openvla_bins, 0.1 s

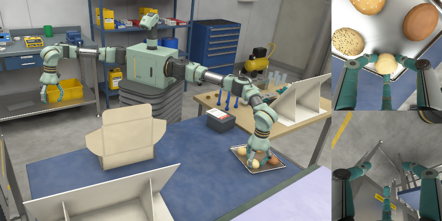R -634 -62 1388, -17 93 31, 80 31 -51, 79, tips 0 -48 146, 41 24 146, -41 24 146. L 404 237 1170, -4 88 47, 98 12 -14, 46, tips 0 31 147, 27 -15 147, -27 -16 147. Base. Camera 764, 4 -88 -47

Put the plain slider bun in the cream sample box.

128 128 128 128 128 128 142 128 128 128 128 128 128 128 128 128 128 125 126 128 128 128 80 128 128 128 128 128 128 128 128 128 128 128 128
